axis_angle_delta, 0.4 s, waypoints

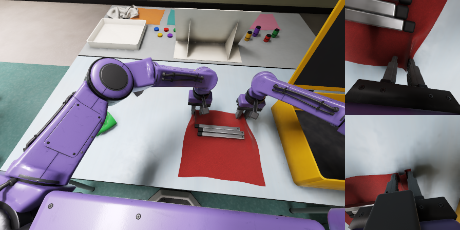R 531 -275 13, 0 0 -100, -1 -100 0, 26. L 534 -68 13, 0 0 -100, 1 100 0, 26. Base. Head 6 57. Camera 117 7 614, 54 5 -84, 10 -100 0

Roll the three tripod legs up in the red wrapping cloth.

right position: -0.1 0.7 -0.4; rotation: -0.46 0.87 -0.14 0.2; gripper: 1.6
left position: 0.1 -0.7 -0.4; rotation: 0.69 -0.72 -0.10 0.1; gripper: 1.6
base: 0.0 0.0 0.0
head: -0.1 -0.2
